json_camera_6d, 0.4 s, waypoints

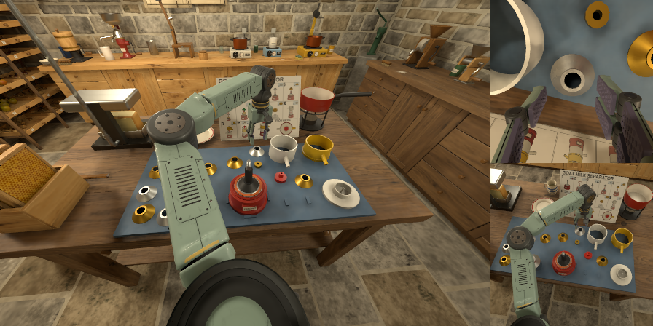R 58 -112 722, 0 71 70, -94 25 -25, 56. Base. Head -5 45. Camera 529, 0 -71 -71
{"arm": {"position": [0.058, -0.112, 0.722], "rotation": [0.351, 0.660, -0.664, -0.937, 0.246, -0.250], "gripper": 0.056}, "base": [0.000, 0.000, 0.000], "head": [-0.086, 0.785]}

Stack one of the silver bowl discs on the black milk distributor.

{"arm": {"position": [0.056, -0.079, 0.756], "rotation": [0.343, 0.668, -0.661, -0.939, 0.243, -0.242], "gripper": 0.056}, "base": [0.000, 0.000, 0.000], "head": [-0.086, 0.785]}
